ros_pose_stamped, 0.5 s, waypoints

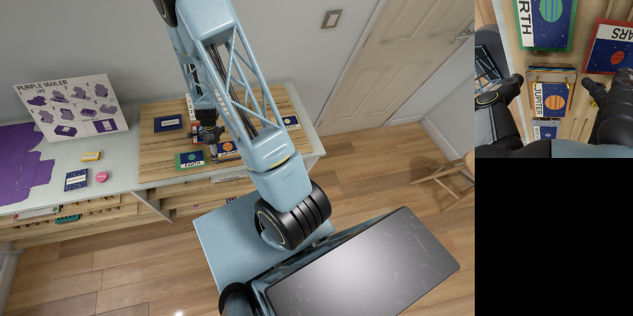R 543 41 64, 0 0 -100, 97 -25 0, 114, tips 0 -71 176, 30 117 164, 0 66 178, -30 118 163. Camera -1 174 940, 44 -21 -87, -44 -90 0
pose: {position: {x: 0.5432, y: 0.0407, z: 0.0638}, orientation: {x: 0.792, y: 0.610, z: 0.001, w: 0.002}}
gripper: {position: 0.1138}
thumb: {thumb_x: 0.0000, thumb_y: -0.0714, thumb_z: 0.1759}
index: {index_x: 0.0303, index_y: 0.1166, index_z: 0.1640}
middle: {middle_x: 0.0000, middle_y: 0.0657, middle_z: 0.1782}
ring: {ring_x: -0.0303, ring_y: 0.1178, ring_z: 0.1629}

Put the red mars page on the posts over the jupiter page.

pose: {position: {x: 0.5433, y: 0.0408, z: 0.0768}, orientation: {x: 0.792, y: 0.610, z: 0.000, w: 0.002}}
gripper: {position: 0.1149}
thumb: {thumb_x: 0.0000, thumb_y: -0.0707, thumb_z: 0.1759}
index: {index_x: 0.0303, index_y: 0.1246, index_z: 0.1575}
middle: {middle_x: 0.0000, middle_y: 0.0680, middle_z: 0.1780}
ring: {ring_x: -0.0303, ring_y: 0.1226, ring_z: 0.1584}
